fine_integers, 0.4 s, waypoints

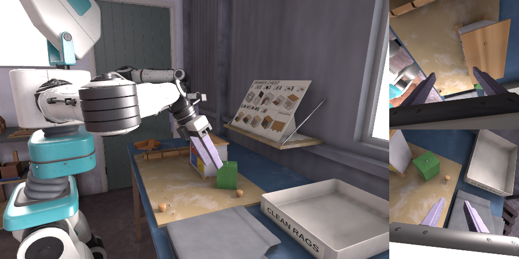R 449 -362 184, 45 -14 -88, 0 -99 15, 55. L 535 -14 219, -10 -33 -94, 95 -32 0, 106. Base. Camera 56 -921 448, 49 84 -22, 86 -51 0
44928,-36243,18422,29073,531,6965,5450,53532,-1363,21923,23605,16952,-4113,10564,0,0,0

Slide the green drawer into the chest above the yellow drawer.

44974,-36460,18277,29093,536,6937,5450,53638,-1556,21871,23658,16953,-4116,10564,6405,-615,-1915
